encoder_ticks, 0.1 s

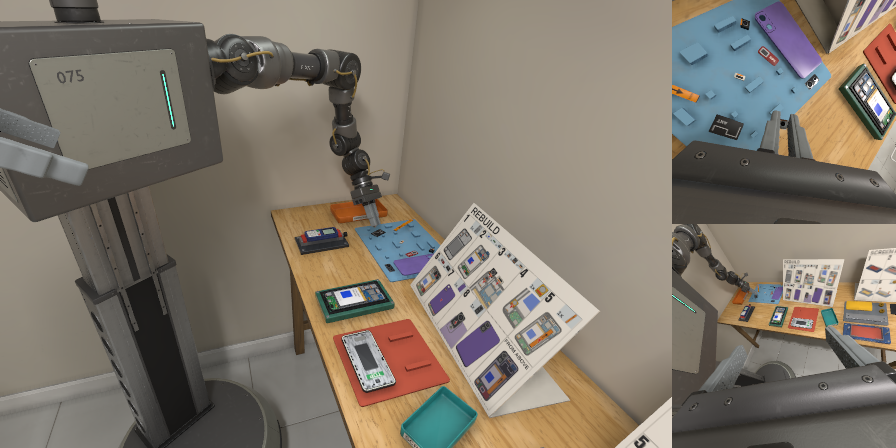R joints 81 60 -34 140 -65 30 -69, 368 -167 590, 10 81 -57, 99 -14 -3, 110. L joints 21 88 -113 83 37 13 -77, 225 658 94, 55 -17 -82, 4 -97 23, 12. Torso joints 916. Base. Camera 805 -266 719, -54 67 -51, 77 64 2
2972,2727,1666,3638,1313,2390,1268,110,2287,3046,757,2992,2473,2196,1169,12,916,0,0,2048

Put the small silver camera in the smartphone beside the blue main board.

2972,2727,1666,3638,1313,2390,1268,110,2315,3067,786,3025,2380,2195,1263,9,916,0,0,2048
